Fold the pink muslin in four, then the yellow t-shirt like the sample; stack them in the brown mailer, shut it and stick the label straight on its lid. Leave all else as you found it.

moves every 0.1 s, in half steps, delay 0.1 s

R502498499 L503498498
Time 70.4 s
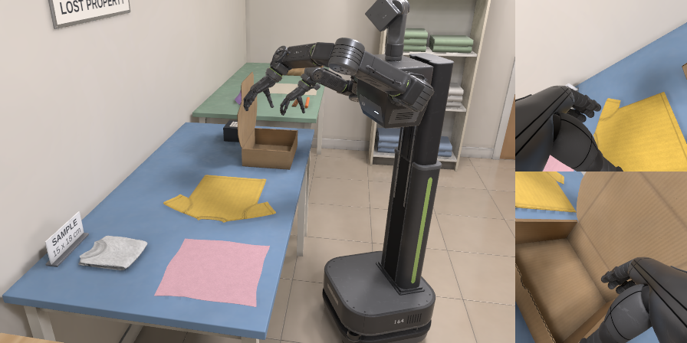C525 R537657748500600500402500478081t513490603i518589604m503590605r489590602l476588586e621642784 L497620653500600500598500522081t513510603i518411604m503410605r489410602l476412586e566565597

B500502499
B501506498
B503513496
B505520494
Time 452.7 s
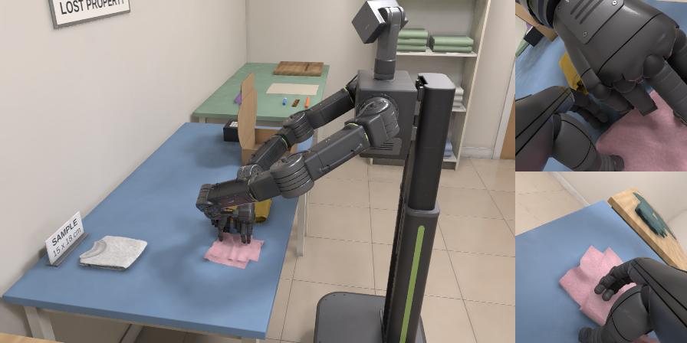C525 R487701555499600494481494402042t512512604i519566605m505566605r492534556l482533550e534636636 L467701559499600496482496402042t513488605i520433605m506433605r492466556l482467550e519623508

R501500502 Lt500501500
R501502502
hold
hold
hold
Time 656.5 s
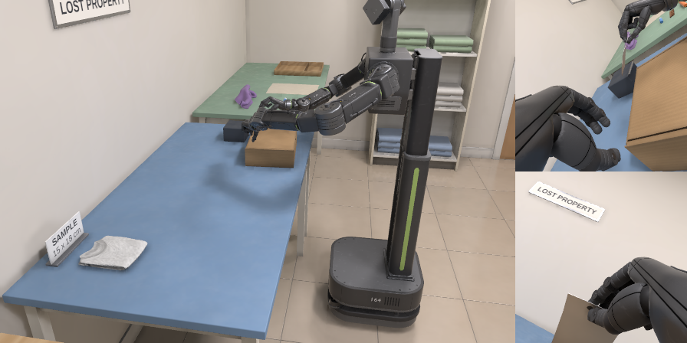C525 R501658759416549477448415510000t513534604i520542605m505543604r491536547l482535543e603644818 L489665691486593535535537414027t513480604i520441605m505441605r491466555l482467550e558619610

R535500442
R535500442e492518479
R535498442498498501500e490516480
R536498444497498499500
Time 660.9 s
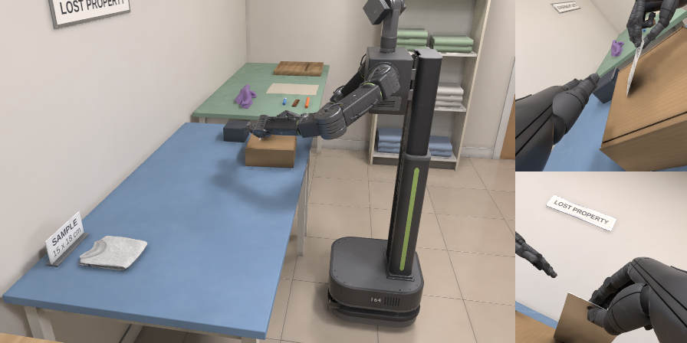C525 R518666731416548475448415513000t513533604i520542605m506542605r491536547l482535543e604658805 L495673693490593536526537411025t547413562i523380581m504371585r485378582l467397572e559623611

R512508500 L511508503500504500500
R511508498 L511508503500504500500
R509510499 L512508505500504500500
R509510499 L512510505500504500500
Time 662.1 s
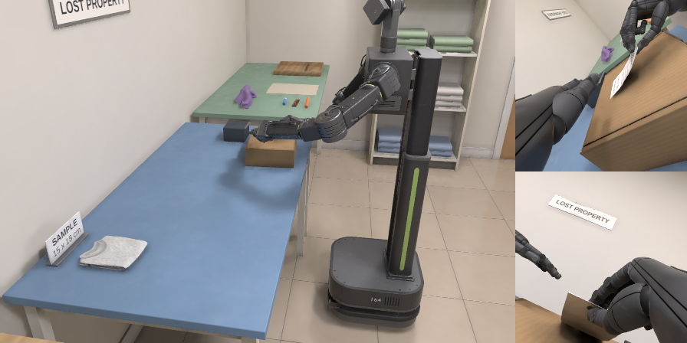C525 R522672731416548475448415513000t513533604i520542605m506542605r491536547l482535543e607660805 L500678695492593536519537409025t547413562i523380581m504371585r485378582l467397572e560626611

R505510501 L511510503500504500500
R505510501 L511508503500504500500
R504510500 L512508505500504500500
R504508500 L512510505500504500500
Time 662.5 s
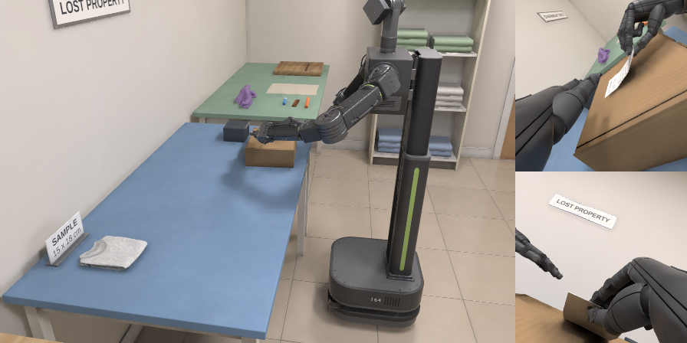C525 R522674731416548475448415513000t513533604i519542605m506542604r491536547l482535543e607660804 L501680695493593536517537409025t547413562i523380581m504371585r485378582l467397572e560627612

R504508500 L512510505500504500500
R503508501 L509510504500504500500
R503508501 L509508504498504501500
R503506501 L509506504498504501500
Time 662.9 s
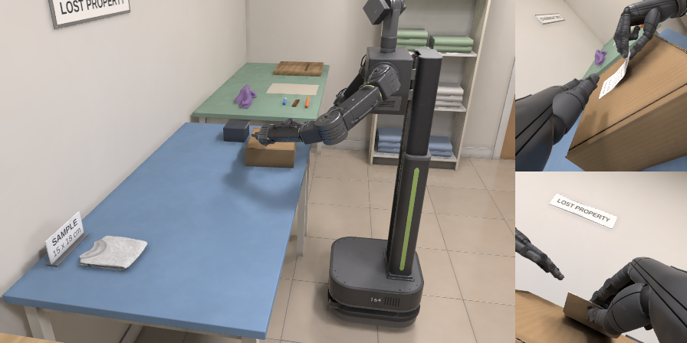C525 R523676731416548475448415513000t513533604i519542605m506542604r491536547l482535543e608661804 L503682696494593536515537408025t547413562i523380581m504371585r485378582l467397572e560628612

R503504501 L508504502
R503502501 L505502501500502500500
hold
hold
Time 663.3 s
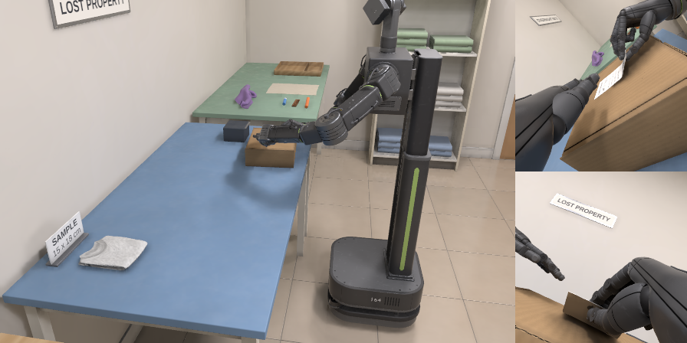C525 R523677731416548475448415513000t514533604i519542605m506542604r491536547l482535543e608661804 L504683696494593536513536408025t547413562i523380581m504371585r485378582l467397572e560629612

hold
Rt501512496i499493497
hold
R504498502
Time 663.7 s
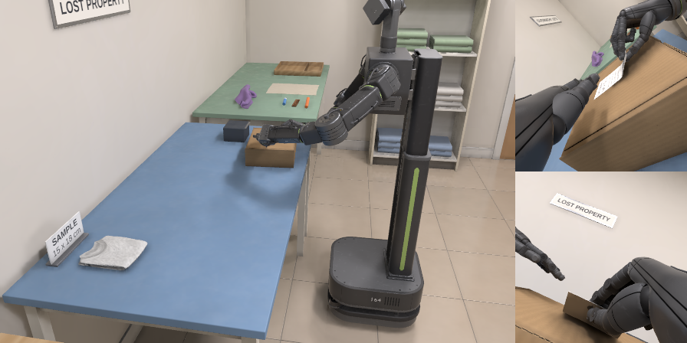C525 R523677731416548475448415513000t514533604i520542605m506542604r491536547l482535543e608661804 L504683696495593536513536408025t547413562i523380581m504371585r485378582l467397572e560629612

hold
Ri498495498
R501500502
Re493496500
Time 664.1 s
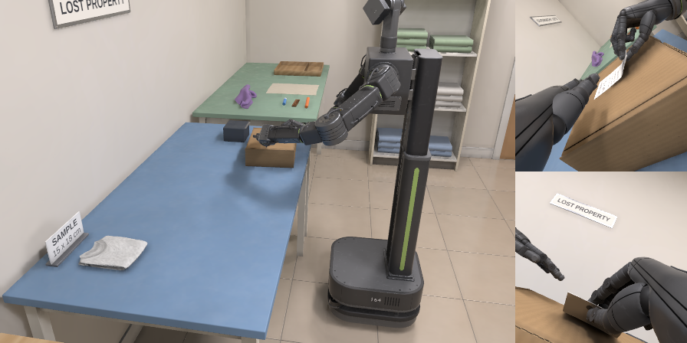C525 R523677731416548475448415513000t514533604i520542605m506542604r491536547l482535543e608661804 L504683696495593536513536408025t547413562i523380581m504371585r485378582l467397572e560629612

hold
hold
hold
R501498502500498500500
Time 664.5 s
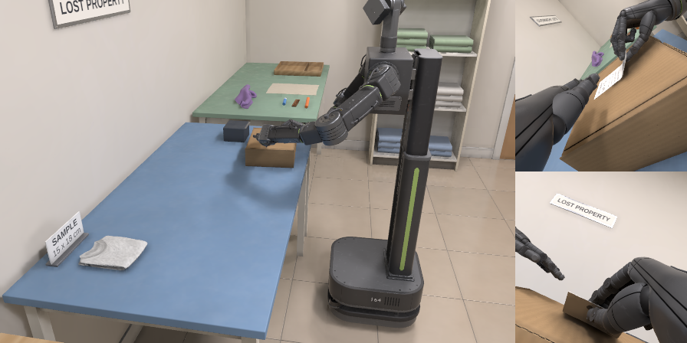C525 R523677731416548475448415513000t514533604i520542605m506542605r491536547l482535543e608660804 L504683696495593536513536408025t547413562i523380581m504371585r485378582l467397572e560629612

R501498502500496500500
R502498503500494500500i498494497
R504498502498494501500
hold
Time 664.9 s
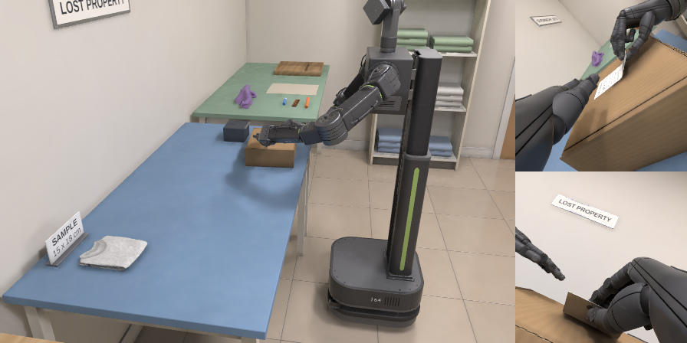C525 R523677731416548474448415512000t514533604i520542605m506542604r491536547l482535543e608660805 L504683696495593536513536408025t547413562i523380581m504371585r485378582l467397572e560629612

R503498501501496502500
hold
hold
hold
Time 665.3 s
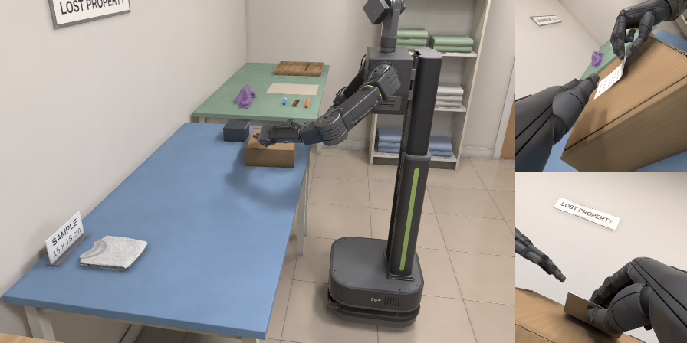C525 R523677731417548472448415510000t513534604i520542605m506542604r491536547l482535543e608659806 L504683696495593536513536408025t547413562i523380581m504371585r485378582l467397572e560629612

Rt500506498i499496499m499498499
Rt501500500i500499500m500499500
Rt500499500i500501500m500501500
Rt500498500i500502500m500502500
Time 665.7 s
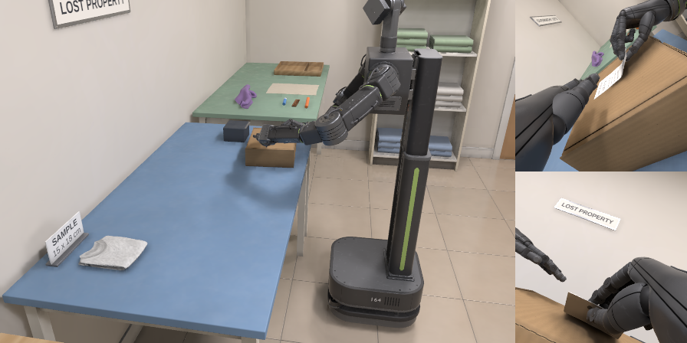C525 R523677731417548472448415510000t513533604i520543606m506542605r491536547l482535543e608659806 L504683696495593536513536408025t547413562i523380581m504371585r485378582l467397572e560629612

Rt500498500i500503500m500503500
Rt500497500i500503500m500503500
Rt500493500i500508500m500508500r500500501l500500501
Rt499492500r500498505l500498505
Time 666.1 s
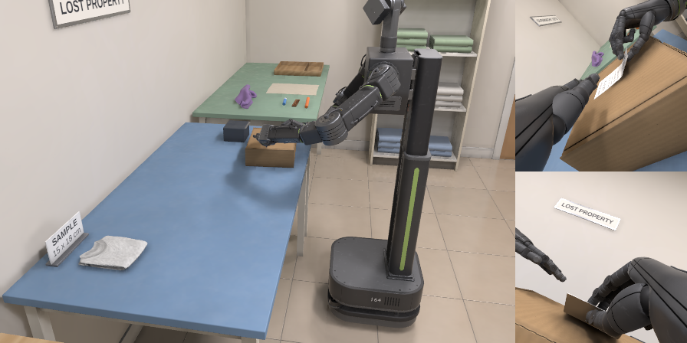C525 R523677731417548472448415510002t513530604i520545605m506545605r491536547l482535543e608659806 L504683696495593536513536408025t547413562i523380581m504371585r485378582l467397572e560629612

Rt499493500l500499503
Rt499495500m500502501r500499503
Rr500500502l500500501
hold
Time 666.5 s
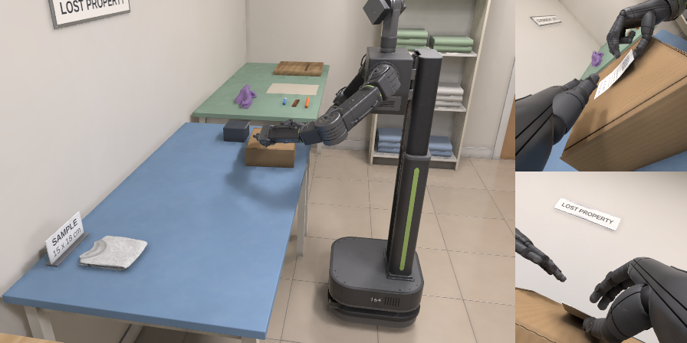C525 R523677731417548472448415510017t513522604i520552605m506552605r491534552l481534546e608659806 L504683696495593536513536408025t547413562i523380581m504371585r485378582l467397572e560629612

R507496500t499500500r500500502 L502498503
R513494499r500500502l501500501 L503498505
R524494497t500501500l501500501 L504498511
R536492497t500502500r500500502l500500501 L505500516
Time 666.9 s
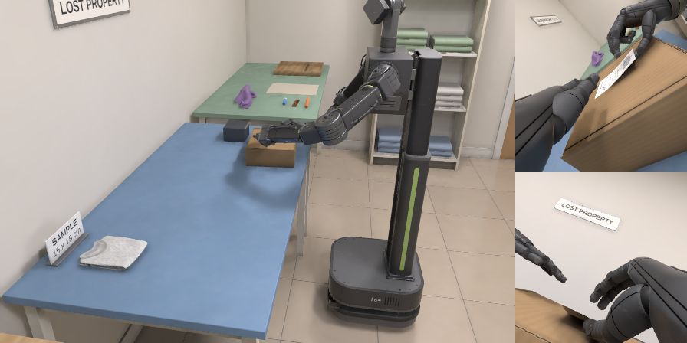C525 R524676731417548472448415510018t512521604i520552605m506552606r491534554l482533548e608659806 L504683696495593536513536408025t547413562i523380581m504371585r485378582l467397572e560629613

R543492498499500498500r500500501l500500501 L505500525
R549494501500498496500t501502500l500500501 L504500530
R553496503500498493500e522492522 L506500538502500499500e483500522
R557496510503496489500t501502500 L506502545
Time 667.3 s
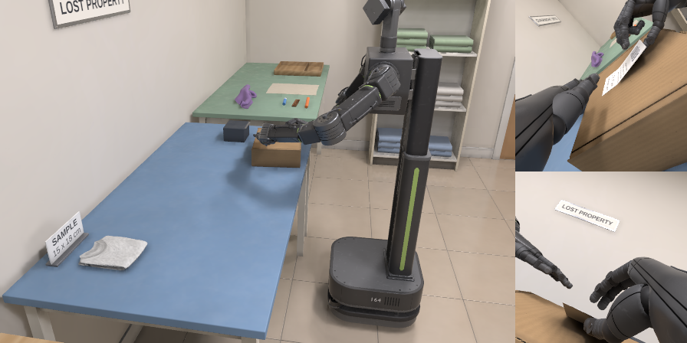C525 R530675731417549471447416510016t512523604i520552605m506552606r492534555l482533549e612659808 L504683700495593536513536408025t547413562i523380581m504371585r485378582l467397572e559629614

R555496514502496487500 L506502550
R551498519503494486500 L509504550
R546504519503494489500 L507506547
R542514519503494489500 L507506543
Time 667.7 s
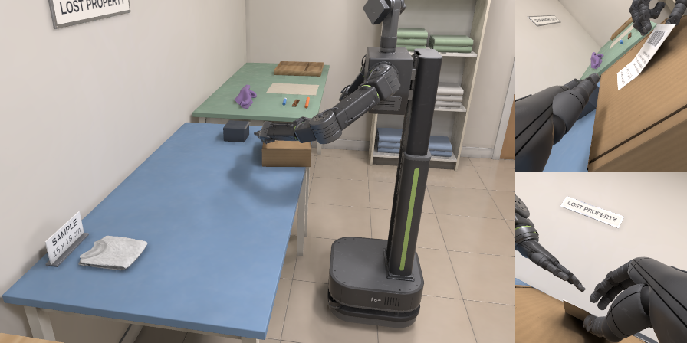C525 R540675733422555470441420507015t513525604i520552605m506552606r492534555l482533549e616657813 L505684708495593536513537408025t547413562i523380581m504371585r485378582l467397572e556630619

R535528519503496489500t500499500 L505508536
R528540516503496489500 L506510534
R519546512501496490500 L505514532
R509548507 L504516530
